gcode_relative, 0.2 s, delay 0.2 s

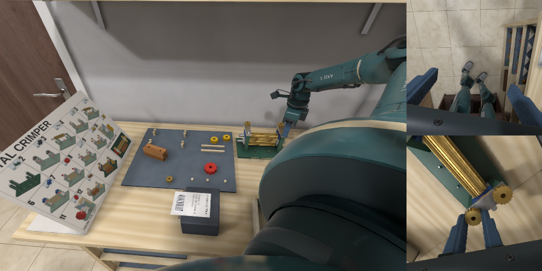R 287 -676 128, 0 0 -100, 30 -96 0, 22. L 359 330 298, 0 0 -100, 49 -87 0, 110. Base. Head -42 41. Camera 91 -55 594, 56 -51 -65, -67 -74 0

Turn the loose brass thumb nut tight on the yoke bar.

T1 G91 G1 X0.5 Y-0.2 Z-0.1 A0.1 B-0.1 C-24.0 S0.4
